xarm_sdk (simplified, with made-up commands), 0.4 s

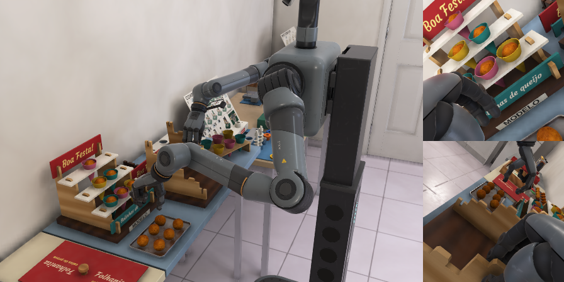R 453 -16 135, -2 9 -100, -7 99 9, 3, tips 17 38 122, 24 57 124, 6 58 123, -14 58 121. L 410 378 112, -1 0 -100, -100 -3 1, 46, tips 16 -15 124, 26 -78 125, 6 -78 124, -13 -40 67. Base. Camera -256 1287 837, 40 -81 -42, -90 -44 -1
right.set_servo_cartesian([452.9, -16.0, 134.8, 174.9, -0.6, -175.8])
right.set_gripper_position(28)
right.move_thumb(16.9, 37.6, 121.9)
right.move_index(24.4, 57.1, 123.6)
right.move_middle(5.6, 57.5, 123.0)
right.move_ring(-13.5, 57.6, 120.6)
left.set_servo_cartesian([409.9, 378.3, 111.8, 179.7, -0.1, -88.5])
left.set_gripper_position(406)
left.move_thumb(16.5, -15.4, 123.6)
left.move_index(26.4, -77.8, 124.7)
left.move_middle(5.6, -77.7, 124.3)
left.move_ring(-13.1, -40.2, 66.5)
base.move(0.0, 0.0, 0.0)

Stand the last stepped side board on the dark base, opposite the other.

right.set_servo_cartesian([450.4, -32.8, 131.3, 167.5, 1.2, -176.2])
right.set_gripper_position(0)
right.move_thumb(22.0, 69.1, 105.7)
right.move_index(22.5, 37.2, 114.0)
right.move_middle(5.6, 50.8, 120.0)
right.move_ring(-13.7, 54.0, 119.4)
left.set_servo_cartesian([409.9, 378.2, 111.9, 179.7, -0.1, -88.5])
left.set_gripper_position(409)
left.move_thumb(16.4, -15.3, 124.0)
left.move_index(26.1, -78.1, 125.2)
left.move_middle(5.6, -78.0, 124.4)
left.move_ring(-13.2, -39.7, 66.6)
